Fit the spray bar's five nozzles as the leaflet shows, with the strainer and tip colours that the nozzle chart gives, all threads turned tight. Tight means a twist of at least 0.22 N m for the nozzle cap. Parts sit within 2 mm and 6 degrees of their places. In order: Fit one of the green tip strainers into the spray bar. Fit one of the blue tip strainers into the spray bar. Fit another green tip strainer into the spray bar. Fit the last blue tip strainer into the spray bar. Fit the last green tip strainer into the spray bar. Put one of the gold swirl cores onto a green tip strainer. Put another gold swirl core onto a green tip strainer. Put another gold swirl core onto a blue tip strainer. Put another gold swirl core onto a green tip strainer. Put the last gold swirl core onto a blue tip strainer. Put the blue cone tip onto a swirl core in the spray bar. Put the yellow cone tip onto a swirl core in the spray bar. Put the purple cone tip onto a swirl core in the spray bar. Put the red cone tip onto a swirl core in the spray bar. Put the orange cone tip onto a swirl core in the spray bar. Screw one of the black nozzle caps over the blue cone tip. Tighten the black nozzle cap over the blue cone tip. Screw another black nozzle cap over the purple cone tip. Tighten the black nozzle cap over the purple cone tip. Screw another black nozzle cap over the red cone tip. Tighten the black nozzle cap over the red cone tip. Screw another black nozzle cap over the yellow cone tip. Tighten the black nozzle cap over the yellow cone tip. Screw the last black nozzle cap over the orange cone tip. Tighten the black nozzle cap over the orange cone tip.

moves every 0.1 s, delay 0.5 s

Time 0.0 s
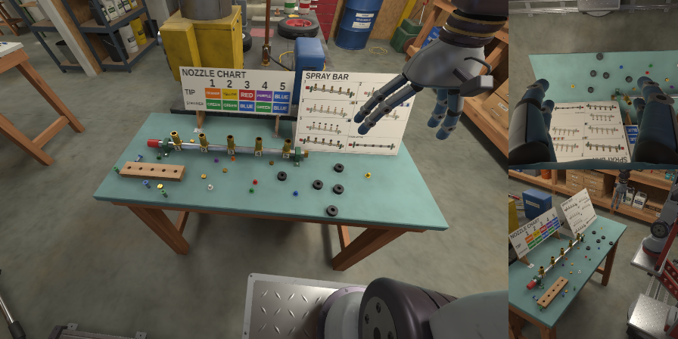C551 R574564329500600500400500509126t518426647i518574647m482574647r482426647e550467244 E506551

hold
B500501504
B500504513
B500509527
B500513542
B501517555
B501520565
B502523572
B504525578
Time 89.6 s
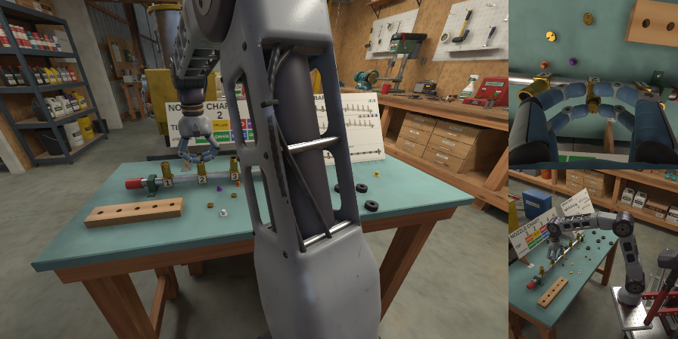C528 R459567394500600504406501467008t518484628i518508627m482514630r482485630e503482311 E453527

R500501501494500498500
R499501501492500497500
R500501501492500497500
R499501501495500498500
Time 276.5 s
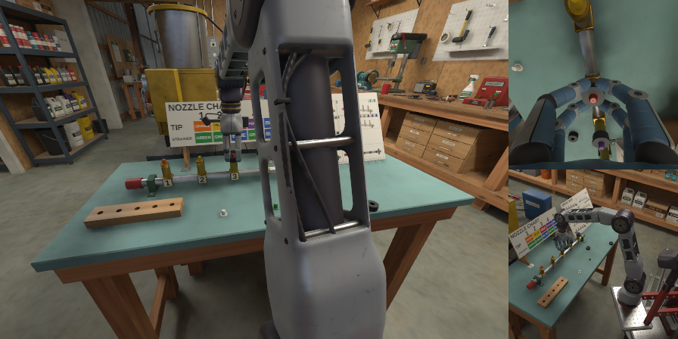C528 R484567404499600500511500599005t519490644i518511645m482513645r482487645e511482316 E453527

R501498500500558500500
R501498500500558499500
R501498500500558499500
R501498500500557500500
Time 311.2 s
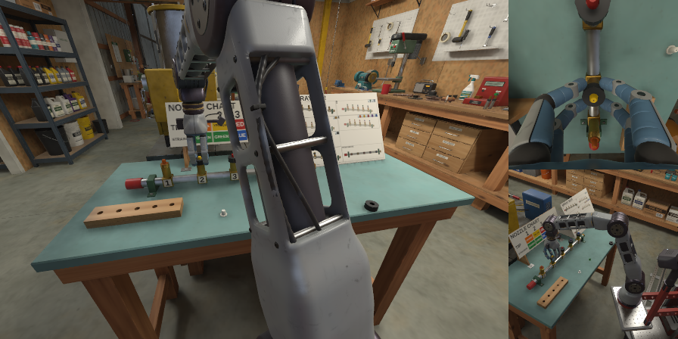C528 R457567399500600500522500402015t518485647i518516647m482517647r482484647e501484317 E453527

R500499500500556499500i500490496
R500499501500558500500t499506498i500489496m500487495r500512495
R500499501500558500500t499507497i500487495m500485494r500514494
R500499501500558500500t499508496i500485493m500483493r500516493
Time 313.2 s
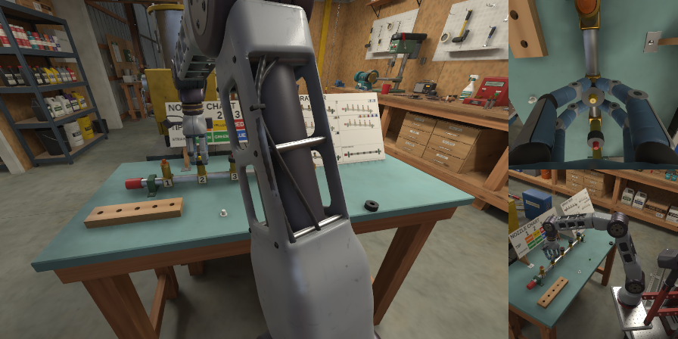C528 R457567399500600500491500600005t519490645i518511645m482513645r482487646e501485317 E453527

R501499500500558500500
R500499500500558499500
R500499500500558499500
R500499500500557500500
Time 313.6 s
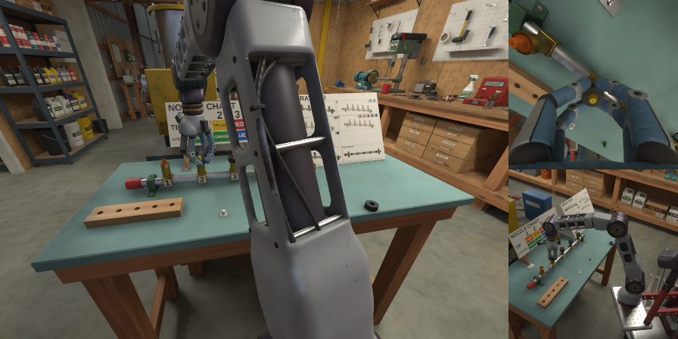C528 R457567399500600500573500569005t519490645i518511645m482513646r482487646e501484317 E453527

R500499500500557500500
R500499500500554500500
R500499500500536499500
R500499501500515500500
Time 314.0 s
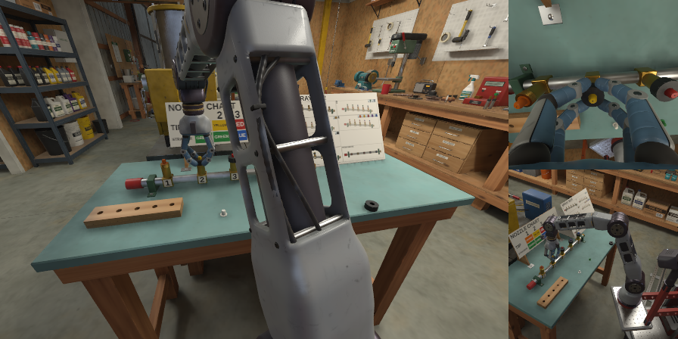C528 R457567399500600500600500495005t519490645i518510645m482513646r482487646e501484317 E453527

R500499501500503500500
Rt499506497i500489495m500487494r500514494
Rt499507497i500488494m500485493r500515493
R500499500500499500500t499505497i500490495m500487494r500513494
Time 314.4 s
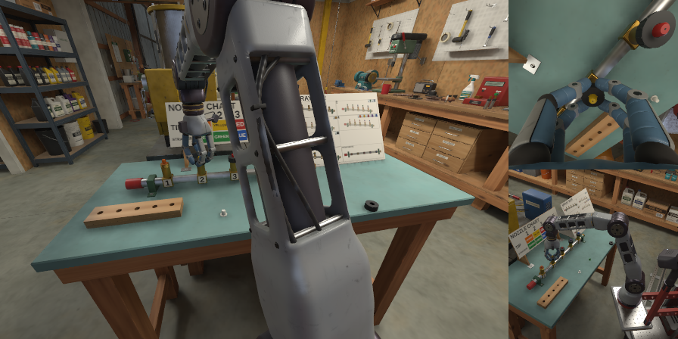C528 R457567399500600500569500428005t519490645i518511645m482513646r482487646e501484316 E453527

R500499500500498500500t499498500i500498499m500495498r500505498
R500499500500497500500t499491501i500507501m500504500r500495500
R500499501500497500500t499489502i500510502m500508501r500492501
R500499501500493500500t499489502i500511502m500508501r500492501
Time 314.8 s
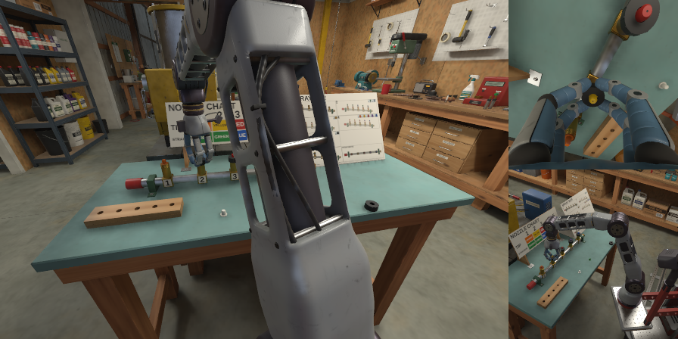C528 R458567399500600500565500424005t519490645i518511645m482514646r482487646e501484317 E453527

R500500500500487500500t500494501m500506501r500494501
R500500499500474500500t500499500i500503500m500502500r500498500
R500500500500458500500
R500500500500446500500i500499500
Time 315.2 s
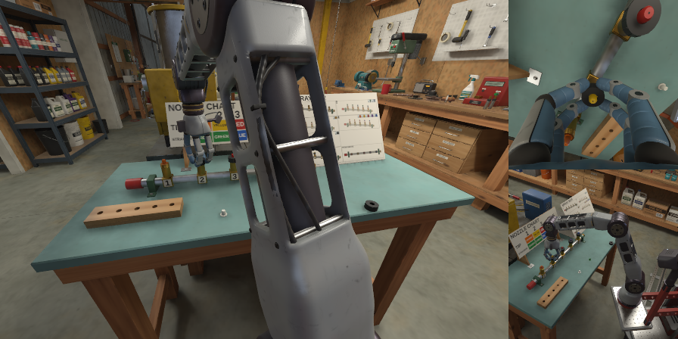C528 R457567399500600500567500426017t518483645i518516646m482517646r482483646e501484317 E453527

R500501500500442500500
R500500500500442500500
R500500500500442501500
R500500500500442501500
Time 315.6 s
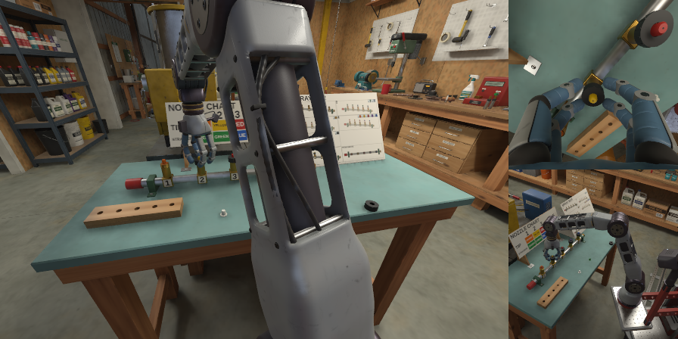C528 R457567399500600500588500453028t518478646i518522647m482522646r482478647e501484317 E453527

R500500500500442500500
R500500500500442500500
R500500500500441500500
R500500500500441501500
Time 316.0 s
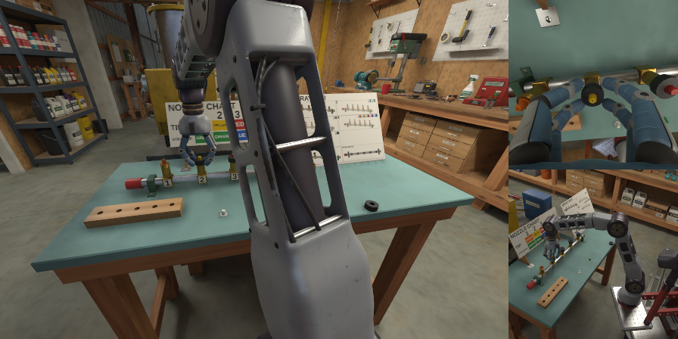C528 R457567399500600500598500521027t518478646i518522647m482522646r482478646e501484317 E453527

R500500500500442501500
R500500500500442500500
R500500500500442500500
R500500500500441500500
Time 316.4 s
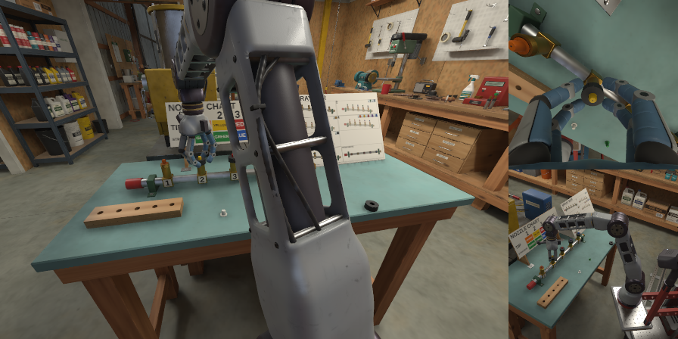C528 R458567399500600500543500590027t518478646i518522647m482522646r482478646e501484317 E453527

R500500500500442500500
R500500500500442500500
R500500500500442500500
R500500500500441501500
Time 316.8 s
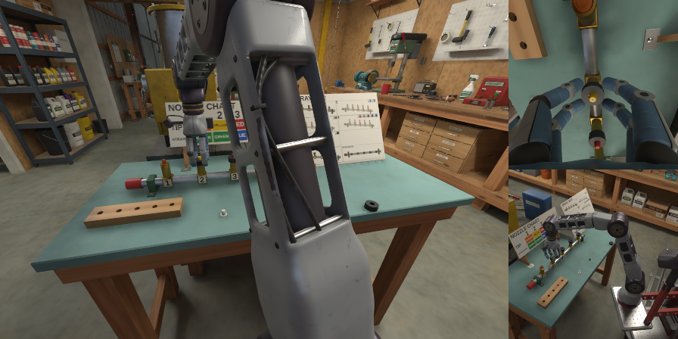C528 R457567399500600500465500594027t518478646i518522647m482522646r482478646e501484317 E453527

R500500500500441501500
R500500500500454500500
R500500500500476500500
R500500500500493500500
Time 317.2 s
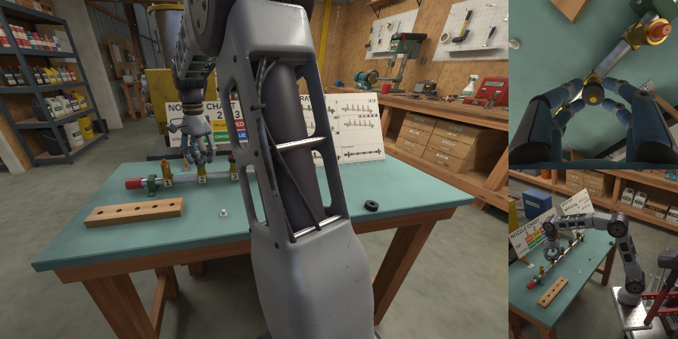C528 R457567399500600500408500539027t518478646i518522647m482522646r482478646e501484317 E453527

R500500500500499500500
R500500500
hold
Rt500501500i500497499m500499500r500501500
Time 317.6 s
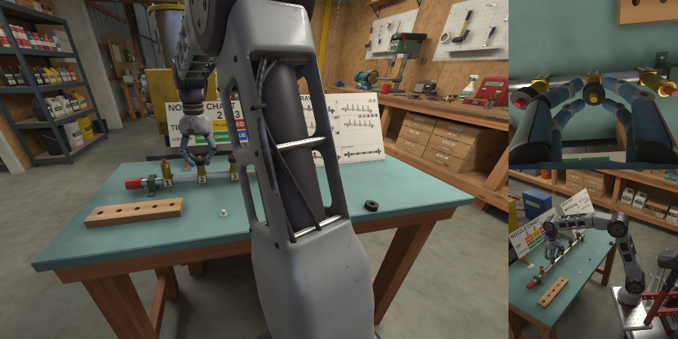C528 R457567399500600500402500478027t518478646i518522647m482522646r482478646e501484317 E453527

R500500500500501500500t500504500i500494499m500496500r500505500
R500500500500503500500
R500500500500503500500t500504500i500495500m500496500
R500500500500503500500t500504500i500496500m500496500r500505500
R500500500500503500500t500504500i500501500m500496500r500505500
R500500500500503500500t500504500m500496500
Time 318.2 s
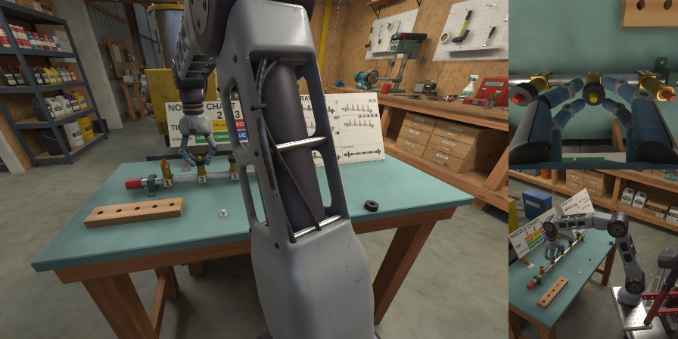C528 R457567399500600500402500478024t518480646i518519646m482521646r482479646e501484317 E453527

R500500500500503500500t500499500m500495500r500505500
R500500500500504500500m500501500r500505500
R500500500500510500500t500505498i500493498m500493497r500507497
R500501500500518500500t500513495i500483493m500483492r500516492
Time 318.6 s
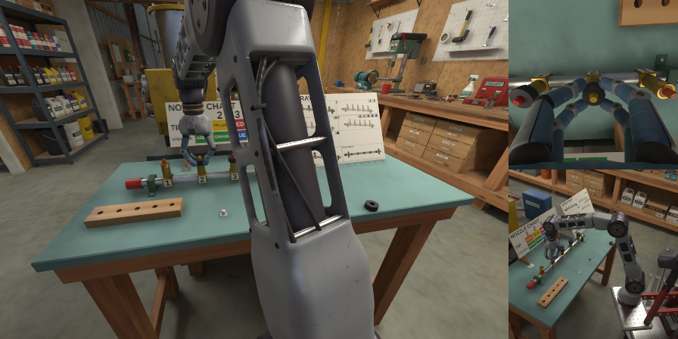C528 R457567399500600500402500482016t518484646i518516647m482517646r482484646e501484317 E453527

R500501500500533500500t500518493i500477490m500476489r500522488
R500500500500546500500m500479491
R500499500500554500500t500514494m500481491r500519490
R500499500500555500500t499514493i500479490m500480490r500521489
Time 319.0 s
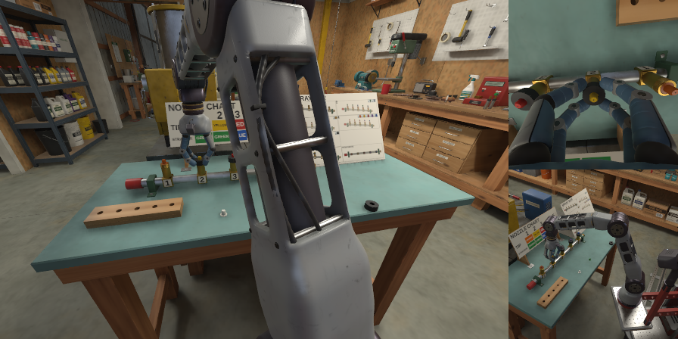C528 R457567399500600500401500487018t518484647i518518646m482516647r482488647e501484317 E453527

R500499500500556500500t499516492i500476488m500477488r500524487
R500499500500556499500t499518491i500473486m500475486r500526485
R500499501500556499500t499519490i500472485m500473485r500528484
R500499501500555500500
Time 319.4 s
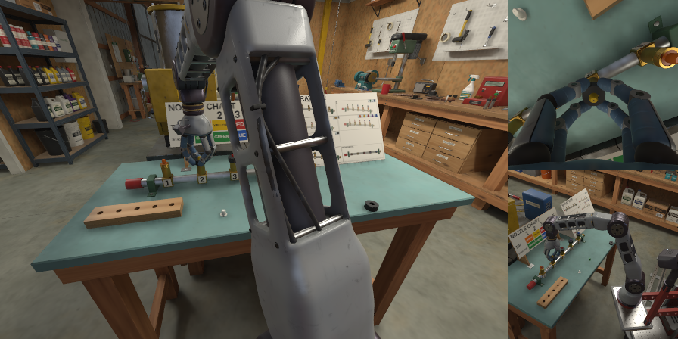C528 R458567399500600500411500545009t519488645i518514645m482511645r482490645e501484317 E453527

R500499500500556500500m500474485r500528483
R500499500500556500500
R500499501500556500500
R500499501500555500500
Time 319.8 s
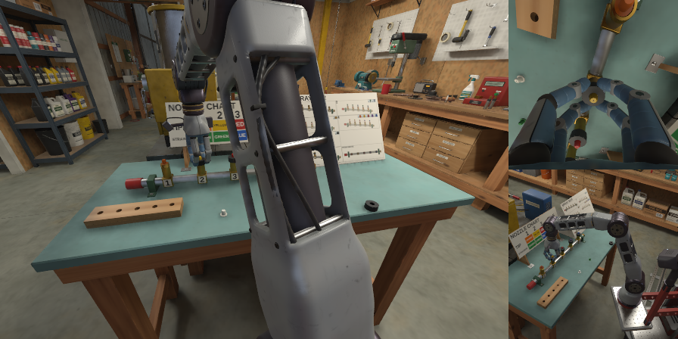C528 R458567399501600500467500594008t519489645i518513645m482510645r482490645e501484317 E453527

R500499501500555500500
R500499501500555499500
R500499501500550499500
R500499501500544500500
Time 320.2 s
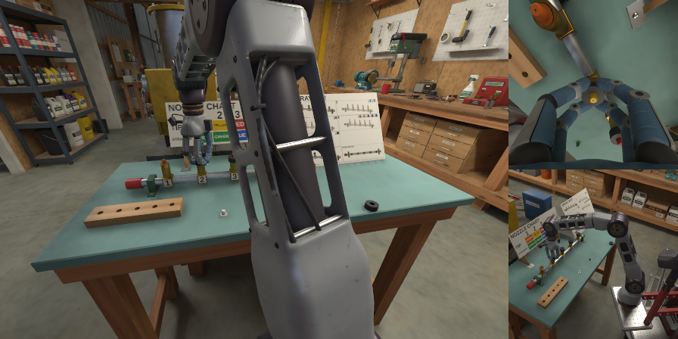C528 R458567399500600500542500591008t519489645i518513645m482510645r482490645e501484317 E453527

R500499501500538500500
R500499501500534500500
R500499502500528500500
R501499502500524500500
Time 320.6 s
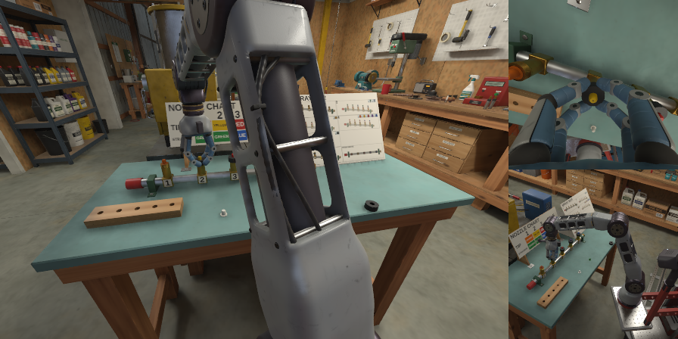C528 R457567399500600500592500539008t519489645i518513645m482510645r482490645e501484317 E453527

R501499502500519500500
R501499501500514500500
R501499501500509500500
hold
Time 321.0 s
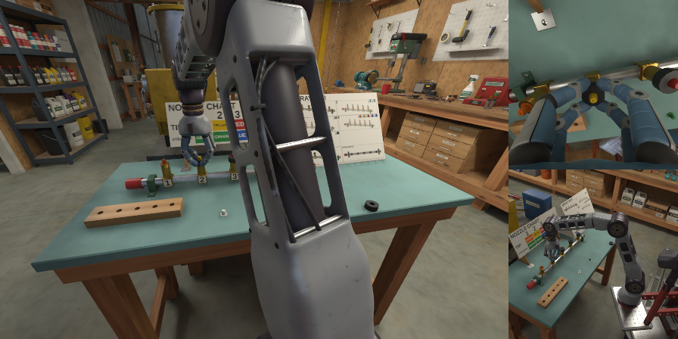C528 R457567399500600500600500498008t519489645i518513645m482510645r482490645e501484317 E453527

hold
R501498501t499515493i500478490m500479489r500522489
Rt500505498i500492497m500493497r500508497
Rt500499500i500501500m500501500r500499500
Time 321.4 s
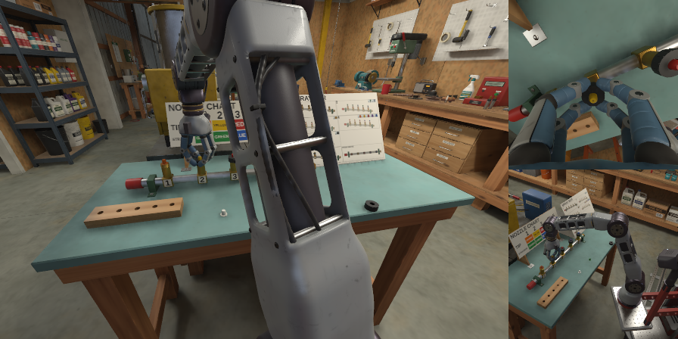C528 R457567399500600500598500478007t519489645i518512645m482510645r482490645e501484317 E453527

hold
Ri500501500
Rt500500499m500499499r500500499
Rt500498499i500503499m500501499r500498499
Rt499493500i500509500m500508500r500490500
Rt499491500i500512501m500510500r500488500
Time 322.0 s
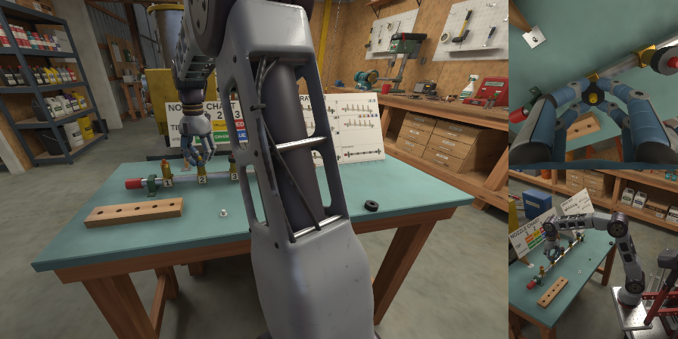C528 R457567399500600500597500476010t520487646i518513645m482512646r482489646e501484317 E453527

Rt499492501i500510502m500510501r500487501
R500500501t500497501i500503501m500505501r500493501
Rt500498501i500501501m500504501
R500492500500499500500t500495500i500504500m500506500r500496500
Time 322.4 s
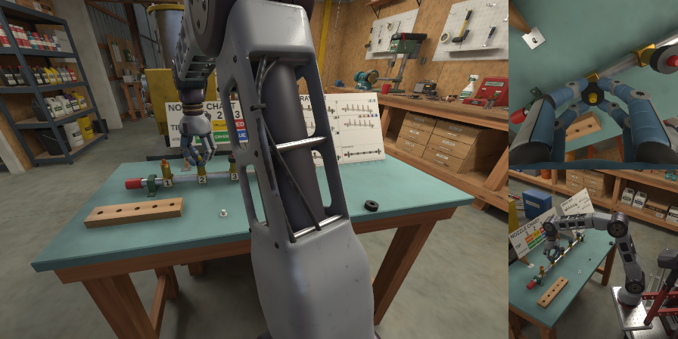C528 R457567398500600499597500475015t520485645i518515645m482513645r482487645e501484317 E453527

R502482499500497500500t500494500m500506500r500496500
R511474497501492500500
R523474494500486500500i500502500
R535482491500482500500
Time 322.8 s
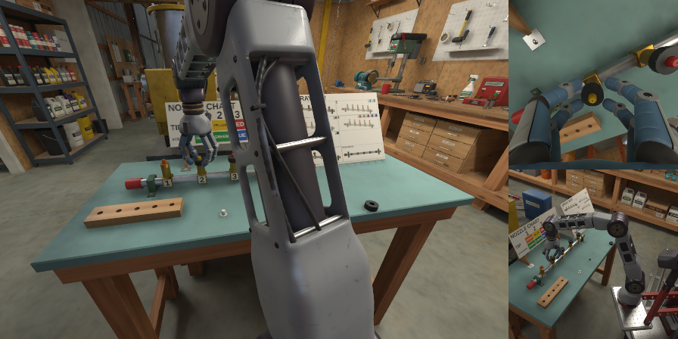C528 R457567399500600500597500475033t519476646i518525646m482523646r482475646e501484317 E453527

R542496489500480500500
R546506488500480500500
R547509488500480500500
R547510488500480500500
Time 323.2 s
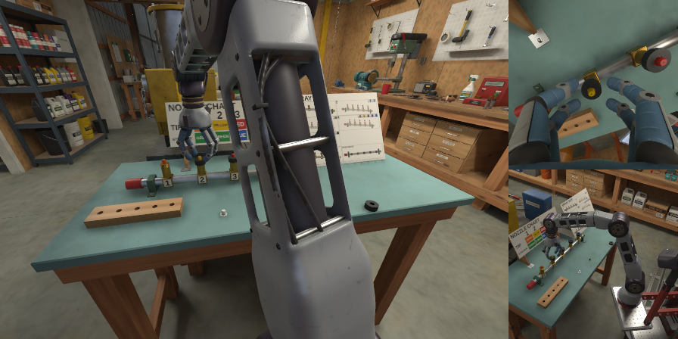C528 R460560398500600500598500482042t519471646i518529646m482529646r482471646e504482313 E453528

R547509487500479500500
R547509488500479499500
R547509488500479499500
R546510488500480500500
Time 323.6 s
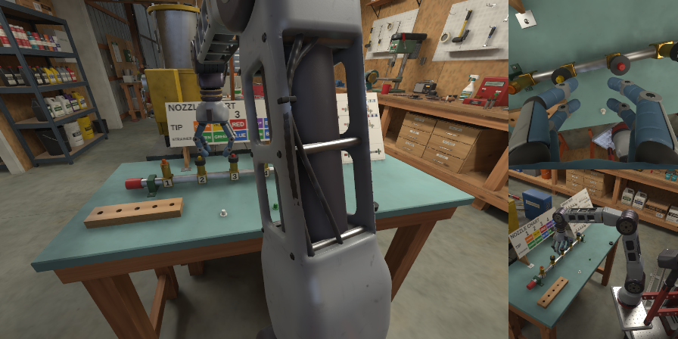C528 R475558395500600500600500506042t519471646i518529646m482529646r482471646e510479307 E453527

R546510488500480500500
R546509488500479499500
R547509488500479499500
R547509488500479500500
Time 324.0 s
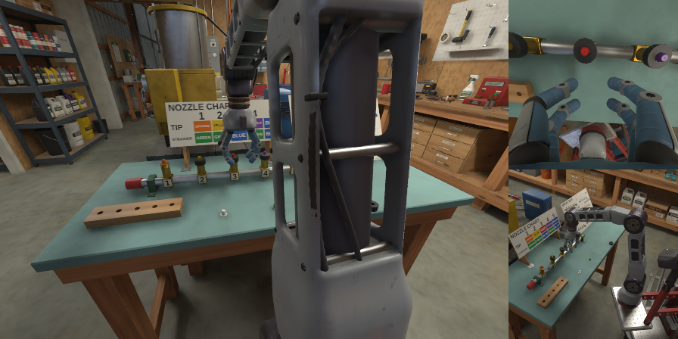C528 R496562389500600500593500537042t519471646i518529646m482529646r482471646e518476298 E453527

R547510488500480500500
R546510488500479499500
R546509489500479499500
R546509489500479499500
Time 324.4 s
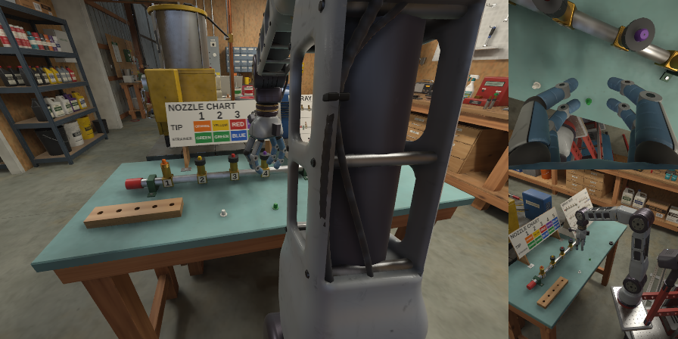C528 R515566385500600500578500562042t519471646i518529646m482529646r482471646e522475293 E453527

R546509489500480499500
R546510488500480499500
R547509488500479500500
R547509488500479500500
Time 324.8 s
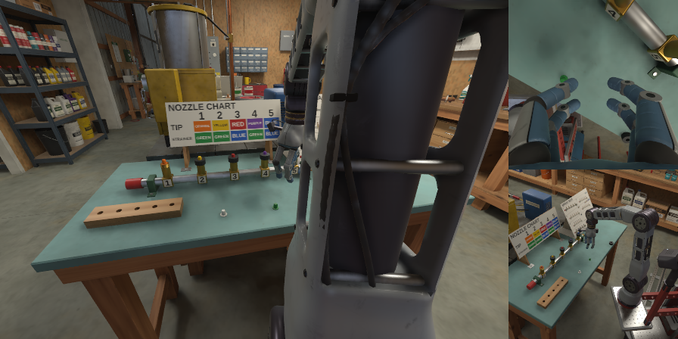C528 R532569380499600500561500580042t519471646i518529646m482529646r482471646e524475291 E453527

R546509488500479499500
R546510488500480499500
R546510488500480499500
R544509490500481499500
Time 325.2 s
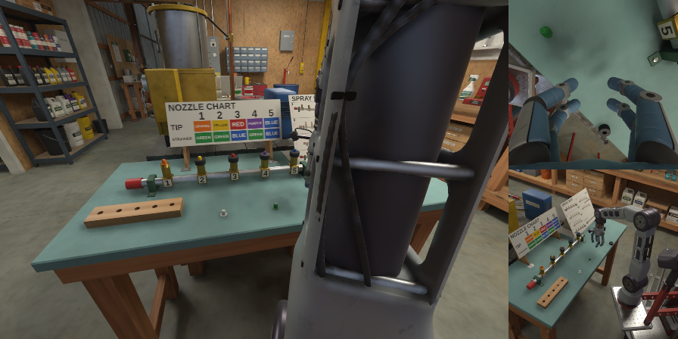C528 R553573375500600500532500595042t519471646i518529646m482529646r482471646e528475291 E453527

R539508491500482499500
R529506493500487500500
R518503495500492500500
R509502498500496499500
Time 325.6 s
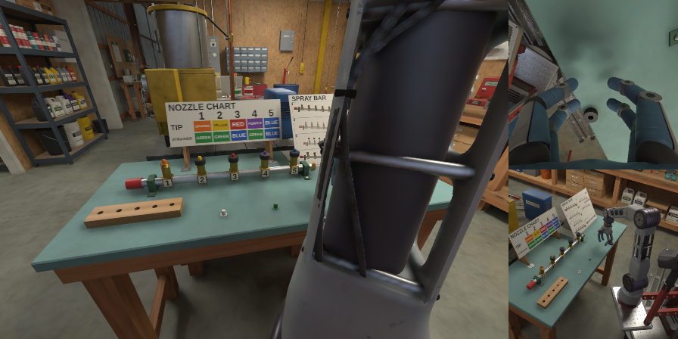C528 R572577370499600500504500600042t519471646i518529646m482529646r482471646e533476294 E453527

R504501499500498499500
hold
R501499500
hold
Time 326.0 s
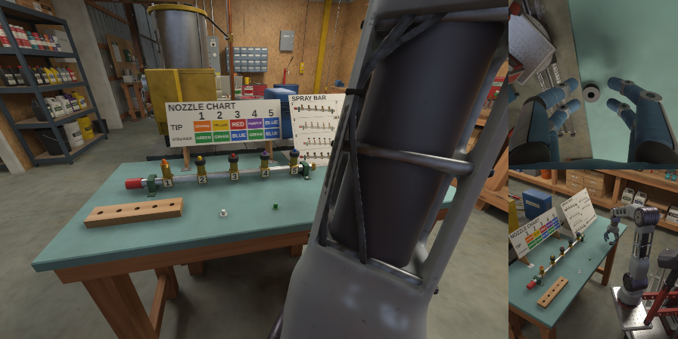C528 R585580367499600500484500599042t519471646i518529646m482529646r482471646e537477296 E453527

R500500500
hold
hold
hold
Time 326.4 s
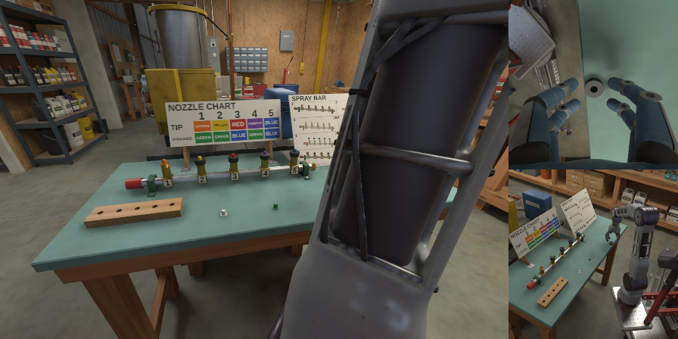C528 R588581366500600500480500598042t519471646i518529646m482529646r482471646e538477297 E453527

R500506501t500502500i500498500m500498500r500502500
R500513501t500506500i500494500m500495500r500506500
R500516501t500509500i500491500m500491500r500509500
R499513500t500511500i500489500m500489500r500511500
R499509500t500511500i500488500m500489500r500512500
R500504500t500505500i500495500m500495500r500505500
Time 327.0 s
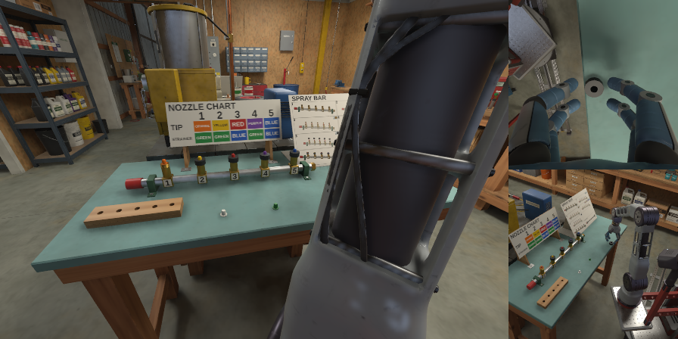C528 R588581367500600500480500598042t519471646i518529646m482529646r482471646e538477297 E453527

Rt500504499i500494498m500494498r500506498
Rt500507497i500489496m500489496r500511496
R500500500t500511495i500484493m500484493r500516493
hold
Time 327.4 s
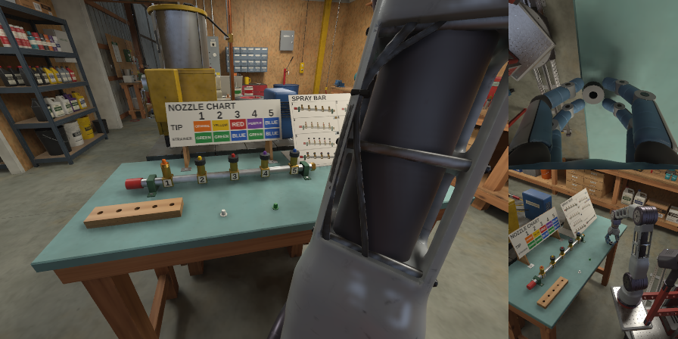C528 R588587367500600500480500598019t519483646i518518647m482519646r482482647e539478299 E453527

Rm500488496
Rt499508497
hold
Rm500488495
